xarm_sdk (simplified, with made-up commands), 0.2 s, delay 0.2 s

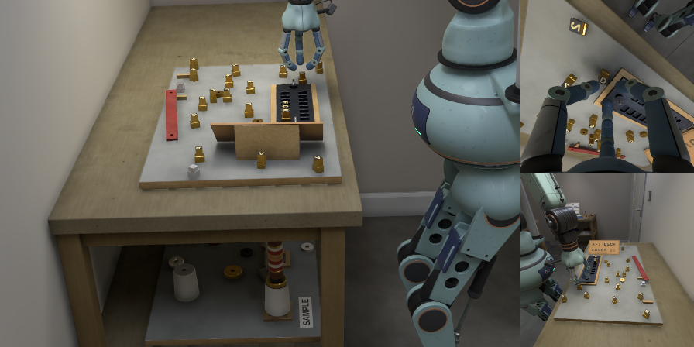R 353 -155 76, 1 0 -100, -7 100 0, 28, tips 0 -22 147, 19 11 146, -19 11 146. Base. Camera 390 1538 722, 4 -87 -49, -100 -2 -4
arm.set_servo_cartesian([353.2, -155.1, 75.7, 180.0, 0.7, -175.8])
arm.set_gripper_position(166)
arm.move_thumb(0.0, -21.9, 146.7)
arm.move_index(18.7, 10.9, 146.2)
arm.move_middle(-19.1, 11.1, 146.4)
base.move(0.0, 0.0, 0.0)

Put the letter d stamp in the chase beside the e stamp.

arm.set_servo_cartesian([351.3, -165.6, 71.8, 180.5, 0.6, -175.7])
arm.set_gripper_position(167)
arm.move_index(18.7, 11.1, 146.2)
arm.move_middle(-19.1, 11.3, 146.4)
base.move(-0.2, 0.2, 0.0)
